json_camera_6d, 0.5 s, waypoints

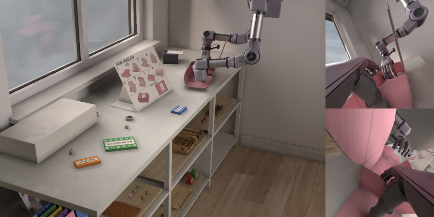R 308 -269 3071, 1 92 39, -24 38 -89, 90, tips 16 -6 125, 25 97 126, 5 100 124, -16 100 121, -38 96 106. L 257 -229 2855, 12 37 92, 8 92 -38, 95, tips 15 9 124, 25 -101 125, 5 -101 125, -16 -101 122, -39 -99 105. Base. Camera 1793, 1 -91 -41
{"right": {"position": [0.308, -0.269, 3.071], "rotation": [0.970, 0.081, -0.231, -0.244, 0.377, -0.893], "gripper": 0.090, "thumb": [0.016, -0.006, 0.125], "index": [0.025, 0.097, 0.126], "middle": [0.005, 0.100, 0.124], "ring": [-0.016, 0.100, 0.121], "little": [-0.038, 0.096, 0.106]}, "left": {"position": [0.257, -0.229, 2.855], "rotation": [0.990, -0.118, -0.077, 0.080, 0.922, -0.379], "gripper": 0.095, "thumb": [0.015, 0.009, 0.124], "index": [0.025, -0.101, 0.125], "middle": [0.005, -0.101, 0.125], "ring": [-0.016, -0.101, 0.122], "little": [-0.039, -0.099, 0.105]}, "base": [0.000, 0.000, 0.000]}

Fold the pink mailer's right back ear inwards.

{"right": {"position": [0.310, -0.260, 3.075], "rotation": [0.969, 0.073, -0.237, -0.247, 0.383, -0.890], "gripper": 0.073, "thumb": [0.016, 0.009, 0.127], "index": [0.025, 0.090, 0.127], "middle": [0.005, 0.095, 0.126], "ring": [-0.016, 0.100, 0.121], "little": [-0.039, 0.098, 0.105]}, "left": {"position": [0.284, -0.254, 2.913], "rotation": [0.924, -0.070, -0.376, -0.077, 0.930, -0.361], "gripper": 0.092, "thumb": [0.015, 0.007, 0.124], "index": [0.026, -0.101, 0.125], "middle": [0.005, -0.101, 0.125], "ring": [-0.016, -0.101, 0.122], "little": [-0.039, -0.099, 0.105]}, "base": [0.000, 0.000, 0.000]}
